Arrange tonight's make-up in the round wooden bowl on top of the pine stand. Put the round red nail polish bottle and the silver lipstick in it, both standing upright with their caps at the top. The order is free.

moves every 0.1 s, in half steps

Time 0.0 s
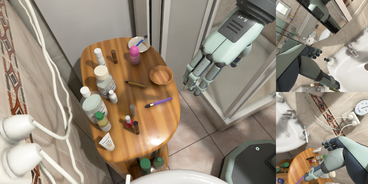C560 R533579298499600500418499443080t513490603i518589604m503590605r489590602e614523293 L553580195501600500583499556081t513510603i518411604m503411605r489410602e643536208

R504498500 L504498500
hold
Ri501500500r500491501
Rm501500500r500464495
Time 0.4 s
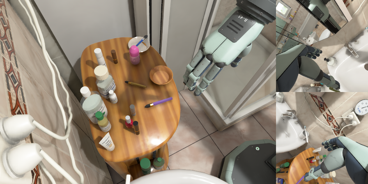C560 R533579298499600500418499443080t513490603i518589604m503590605r489588602e614523293 L553580195501600500583499556081t513510603i518411604m503411605r489410602e643536208

Ri502500500m502500500r502446473
Rr502455456
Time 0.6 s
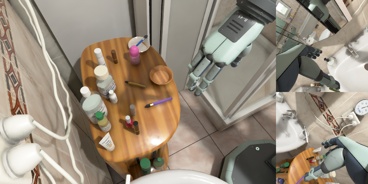C560 R533579298499600500418499443080t513490603i519589604m504590605r489555597e614523293 L553580195501600500583499556081t513510603i518411604m503411605r489410602e643536208

Rr502478459
Rr501496477
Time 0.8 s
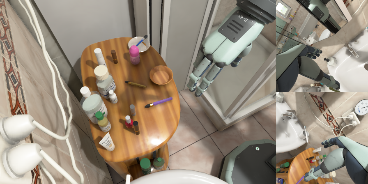C560 R533579298499600500418499443080t513490603i520589604m505590605r491533564e614523293 L553580195501600500583499556081t513510603i518411604m503411605r489410602e643536208

hold
Ri500499501r500500497
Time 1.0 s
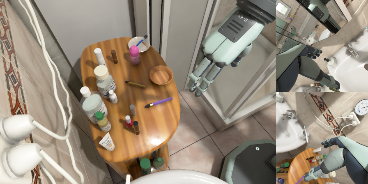C560 R533579298499600500418499443080t513489603i520589604m505590605r492533557e614523293 L553580195501600500583499556081t513510603i518411604m503411605r489410602e643536208

R498504500t500503501i500494501m500496500
R492512503500504500500t500507501i500490501m500493500e481506489
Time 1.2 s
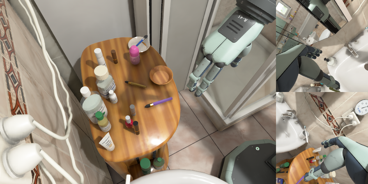C560 R532579298499600500418499443080t513490603i520587605m505589605r492533556e614523293 L553580195501600500583499556081t513510603i518411604m503411605r489410602e643536208

R481528509500510500500t500510501i500489500m500490500e464512477
R467542515500514502500t500511500m500489500e445520468
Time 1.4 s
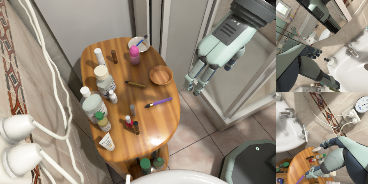C560 R530582299499600500416500446072t513496605i520578606m505583605r491533555e611524291 L553580195501600500583499556081t513510603i518411604m503411605r489410602e643536208

R453558518500522500500t500511500i500494499m500489500e435524469
R446570522500530500500t500511500i500493500m500489500e436528475
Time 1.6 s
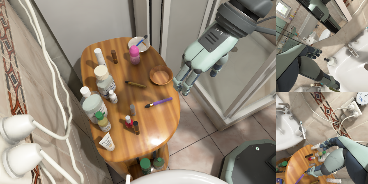C560 R526587300499600500413499450063t513501604i520576605m505578605r491533555e604527288 L553580195501600500583499556081t513510603i518411604m503411605r489410602e643536208

R444574526500536500500t500511500i500490500m500489500
R444572526500538502500t500512500i500489500m500488500
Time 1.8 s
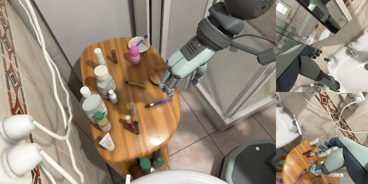C560 R518597304500600500406500465048t513509605i520570605m505570605r491533555e597530286 L553580195501600500583499556081t513510603i518411604m503411605r489410602e643536208

R446570524502538502500t500505500i500498500m500498500
R448570524502538500500t501518497i500492499m500492498r500501498
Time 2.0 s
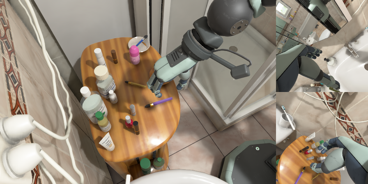C560 R512605306500600500402500479037t513515605i520564605m505564605r491533555e591534284 L553580195501600500583499556081t513510603i518411604m503411605r489410602e643536208

R446570524500538500500t500499500i500498500m500498500r500501500
R444572524500540502500t500501500i500496500m500496500r500500501
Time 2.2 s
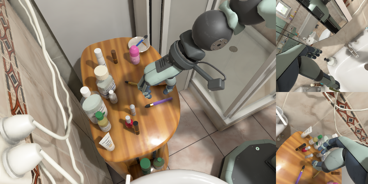C560 R507611308500600500401500490029t513520604i520563605m505563605r491534554e585538283 L553580195501600500583499556081t513510603i518411604m503411605r489410602e643536208

R444574524502538502500t500505499i500496499m500497499r500500501
R446572524502532500500t502521494i499490498m500491497r500500498
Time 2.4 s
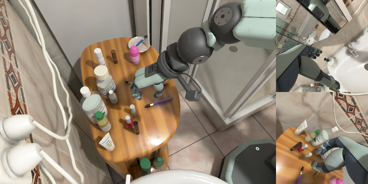C560 R499621312500600500400500508029t513519604i520561605m505560605r491534555e579544282 L553580195501600500583499556081t513510603i518411604m503411605r489410602e644536208

R453566522500526500500t500502500i500498500m500499500r501500500
R463556517500518502500t499492502i500503501m500503502r500500501
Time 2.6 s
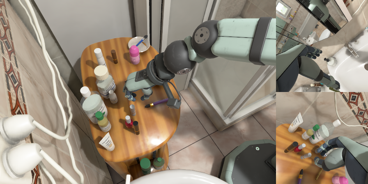C560 R494627314501600500401501516013t514530602i519556604m505556603r491534554e573549283 L553580195501600500583499556081t513510603i518411604m503411605r489410602e644536208

R475540512500510502500t499487503m500505502
R488526505
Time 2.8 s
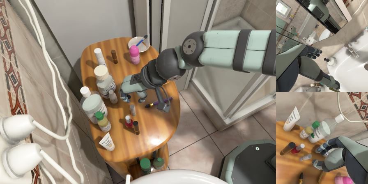C560 R489634316500600500402500522026t513521604i519559605m505560605r492534555e570553284 L553580195501600500583499556081t513510603i518411604m503411605r489410602e644536208

R498514502
Rt500499500
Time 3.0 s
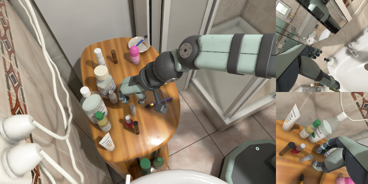C560 R489636316500600500403500522029t513519604i519560605m505560605r491534556e568555284 L553580195501600500583499556081t513510603i518411604m503411605r489410602e644536208

hold
hold
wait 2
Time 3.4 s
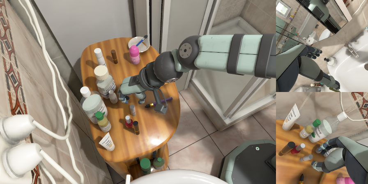C560 R489636316500600500403500522029t513518604i519560605m505561605r491534556e568555284 L553580195501600500583499556081t513510603i518411604m503411605r489410602e644536208

R504496498
R504494498 L504500500
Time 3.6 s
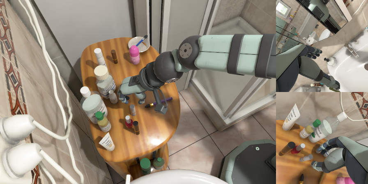C560 R489636316500600500403500522029t513518604i519560605m505561605r491534556e568555284 L553580195501600500583499556081t513510603i518411604m503411605r489410602e644536208

hold
hold
R504500500
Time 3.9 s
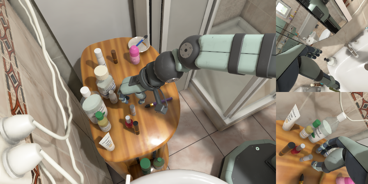C560 R489636316500600500403500522029t513518604i519560605m505561605r491534556e569554284 L553580195501600500583499556081t513510603i518411604m503411605r489410602e644536208

R500508500t500499500
R498518500
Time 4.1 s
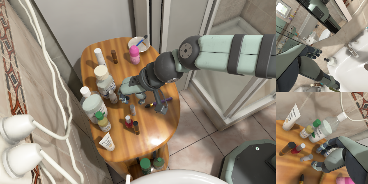C560 R489636316500600500403500522029t513518604i519560605m505561605r491534556e568555284 L553580195501600500583499556081t513510603i518411604m503411605r489410602e644536208

R496530500
R494540500
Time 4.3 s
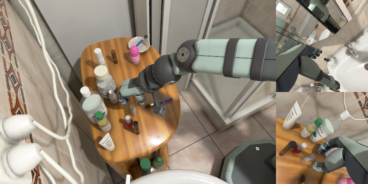C560 R488640316500600500403500522030t513518604i519560605m505561605r491534556e567557284 L553580195501600500583499556081t513510603i518411604m503411605r489410602e644536208

R498538498
R500530498t500502500i500499500m500499500
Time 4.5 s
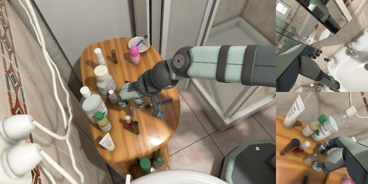C560 R487644316500600500403500522030t513517604i519560605m505561605r491534556e565560285 L553580195501600500583499556081t513510603i518411604m503411605r489410602e644536208

R502520500t500503500r500500499
R504512500t500508499i500497499m500496499r500500498
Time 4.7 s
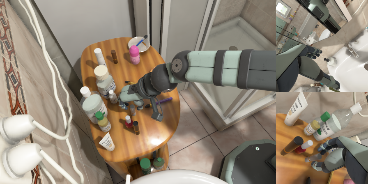C560 R487647316500600500403500522028t513519604i519560605m505560605r491534556e564561285 L553580195501600500583499556081t513510603i518411604m503411605r489410602e644536208

Rt500501500i501500500m500499500r501500500
Rr500500501
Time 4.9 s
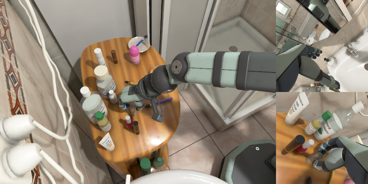C560 R487648316500600500403500522025t513521604i520559605m505558605r492534555e564562285 L553580195501600500583499556081t513510603i518411604m503411605r489410602e644536208

Rt500499501i500500501m500500501r500500501
Rt500503500i500496500m500496500
Rt500504500i500495500m500495500
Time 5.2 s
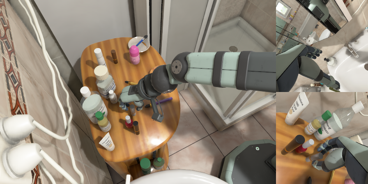C560 R487648316500600500403500522025t513521605i520559605m505558605r492534556e564562285 L553580195501600500583499556081t513510603i518411604m503411605r489410602e644536208

Rt500505500i500494500m500495500
Rt500504500i500495500m500495500
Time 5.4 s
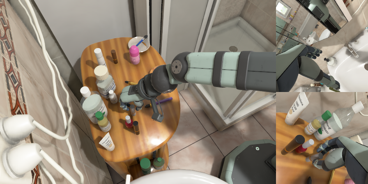C560 R487648316500600500403500522019t513524604i520555605m505555605r492534556e564562285 L553580195501600500583499556081t513510603i518411604m503411605r489410602e644536208

Rt500504500i500495500m500495500
Rt500504500i500495500m500495500
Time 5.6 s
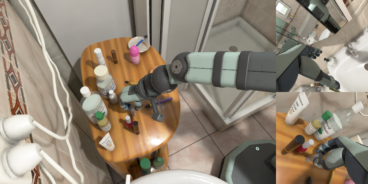C560 R487648316500600500403500522012t513526605i520552605m505552605r492534556e564562285 L553580195501600500583499556081t513510603i518411604m503411605r489410602e644536208

Rt500502500i500495500m500495500
Ri500499499m500499499
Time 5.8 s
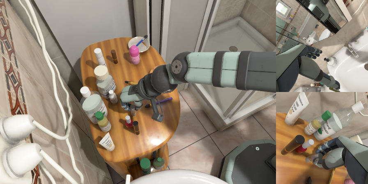C560 R487648316500600500403500522011t513526605i520550606m505550606r492534556e564562285 L553580195501600500583499556081t513510603i518411604m503411605r489410602e644536208

Rt500506498i499498499m500498498r500500499
Rt501511496i499497498m500497497r500500497
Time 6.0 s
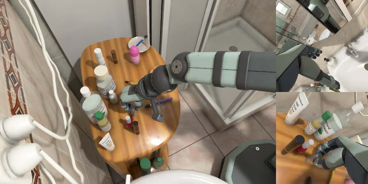C560 R487648316500600500403500522011t513526605i520550605m505550605r492534555e564562285 L553580195501600500583499556081t513510603i518411604m503411605r489410602e644536208

Rt501513496i499495499m500495498
Rt501511496i499495498
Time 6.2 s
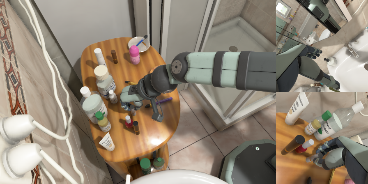C560 R487648316500600500403500522009t513528604i520550605m505550605r492534554e564562285 L553580195501600500583499556081t513510603i518411604m503411605r489410602e644536208

Rt501510497i499494498r500500498
Rr500500498
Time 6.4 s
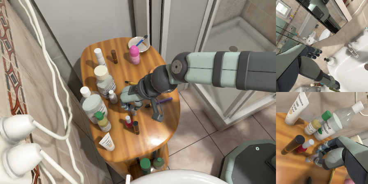C560 R487648316500600500403500522009t513528604i520550605m505550605r492534552e564562285 L553580195501600500583499556081t513510603i518411604m503411605r489410602e644536208

Rr500500498
hold
R502496500r500500498
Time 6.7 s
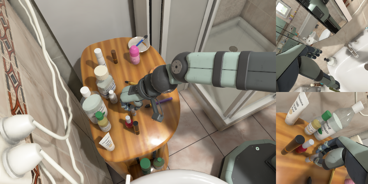C560 R487648316500600500403500522009t513528604i521550605m505550605r492534551e564562285 L553580195501600500583499556081t513510603i518411604m503411605r489410602e644536208

R502488500
R504476502
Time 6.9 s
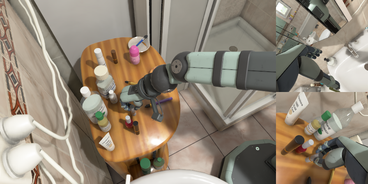C560 R487647316500600500403500522009t513528604i521550605m505550605r492534550e564561285 L553580195501600500583499556081t513510603i518411604m503411605r489410602e644536208

R513462511r500501498
R522454522500504500500
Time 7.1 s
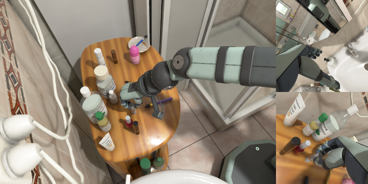C560 R488644317500600500402500522008t513528604i521550605m505549605r492534549e565559285 L553580195501600500583499556081t513510603i518411604m503411605r489410602e644536208

R537456543500510500500
R553466562500516500500
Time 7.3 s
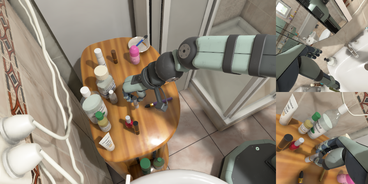C560 R491639321500600500403500526008t513528604i521550605m505549605r492535548e568555286 L553580195501600500583499556081t513510603i518411604m503411605r489410602e644536208

R562478574500522500500r500501499
R564486577500526500500
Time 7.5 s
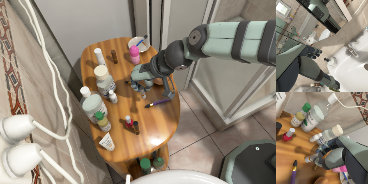C560 R498637329500600500406500533008t513528604i521550605m505549605r492535547e570551288 L553580195501600500583499556081t513510603i518411604m503411605r489410602e644536208

R564492577502526500500
R562498578502526500500e501492516
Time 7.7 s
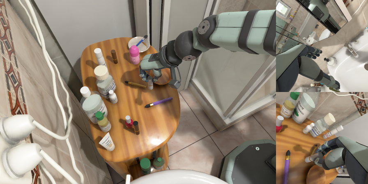C560 R503636336500600500409500540008t513528604i521550605m505549605r492536547e571549290 L553580195501600500583499556081t513510603i518411604m503411605r489410602e644536208

R560502574500522500500e498498520
R555506566500518500500
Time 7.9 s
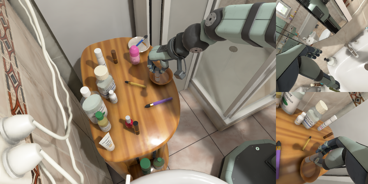C560 R511636346500600500414500550008t513528604i521550605m505549605r492536547e571548292 L553580195501600500583499556081t513510603i518411604m503411605r489410602e644536208

R546510553500512500500
R535512539500506500500
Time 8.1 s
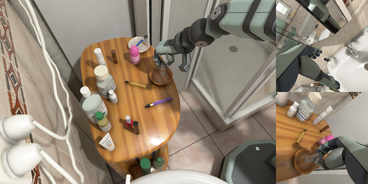C560 R516638352500600500416500554008t513528604i521550605m505549605r492536547e571548295 L553580195501600500583499556081t513510603i518411604m503411605r489410602e644536208

R522514524
R511514511
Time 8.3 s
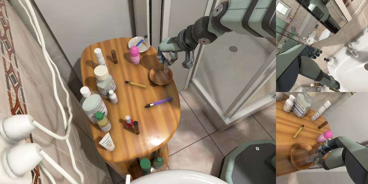C560 R518639355500600500417500555008t513528604i521550605m505549605r492536547e570549298 L553580195501600500583499556081t513510603i518411604m503411605r489410602e644536208

hold
R502502500
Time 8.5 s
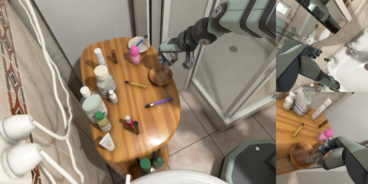C560 R518641356500600500417500555008t513528604i521550605m505549605r492536547e570549298 L553580195501600500583499556081t513510603i518411604m503411605r489410602e644536208

R502498498
hold
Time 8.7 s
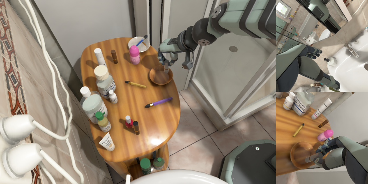C560 R518641356500600500417500555008t513528604i521550605m505549605r492536547e570549298 L553580195501600500583499556081t513510603i518411604m503411605r489410602e644536207

hold
R502502500
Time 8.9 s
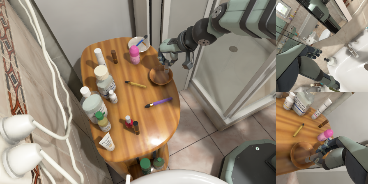C560 R518641356500600500417500555008t513528604i521550605m505549605r492536547e570549298 L553580195501600500583499556081t513510603i518411604m503411605r489410602e644536208

R502508498
R502510498
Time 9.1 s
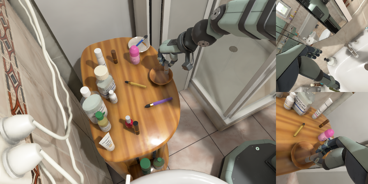C560 R518642355500600500417500555008t513528604i521550605m505549605r492536547e569550298 L553580195501600500583499556081t513510603i518411604m503411605r489410602e644536208

R502510498
R504508498
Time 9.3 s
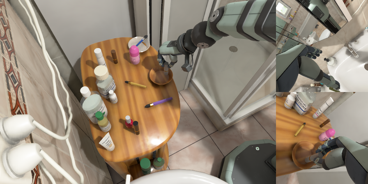C560 R518644355500600500417500555008t513528604i521550605m505549605r492536547e569551298 L553580195501600500583499556081t513510603i518411604m503411605r489410602e644536208

R504508500
R504510500
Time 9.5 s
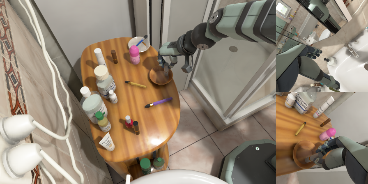C560 R518645355500600500417500555008t513528604i521550605m505549605r492536547e568551299 L553580195501600500583499556081t513510603i518411604m503411605r489410602e644536208

R502510500
R502508500
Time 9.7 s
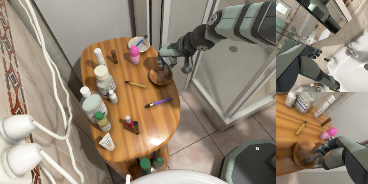C560 R518646355500600500417500555008t513528604i521550605m505549605r492536547e568552299 L553580195501600500583499556081t513510603i518411604m503411605r489410602e644536208

R502508498
R502510498
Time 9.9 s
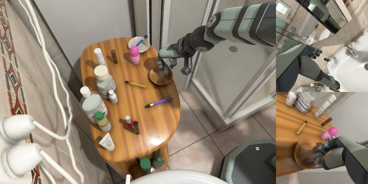C560 R518647355500600500417500555008t513528604i521550605m505549605r492536547e567553299 L553580195501600500583499556081t513510603i518411604m503411605r489410602e644536208

R504508500
R504504500
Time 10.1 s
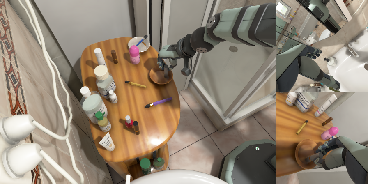C560 R518648355500600500417500555008t513528604i521550605m505549605r492536547e567553299 L553580195501600500583499556081t513510603i518411604m503411605r489410602e644536208

R502498500
hold
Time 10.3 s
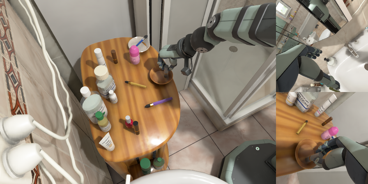C560 R518647355500600500417500555008t513528604i521550605m505549605r492536547e567553299 L553580195501600500583499556081t513510603i518411604m503411605r489410602e643536208

R502498500
hold
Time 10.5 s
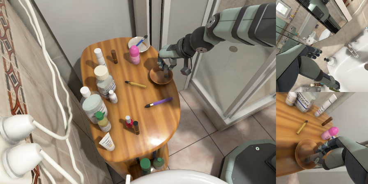C560 R518648355500600500417500555008t513528604i521550605m505549605r492536547e567553299 L553580195501600500583499556081t513510603i518411604m503411605r489410602e643536208

hold
Rt502510497i498493498
Rt501505499i499497499m500498499
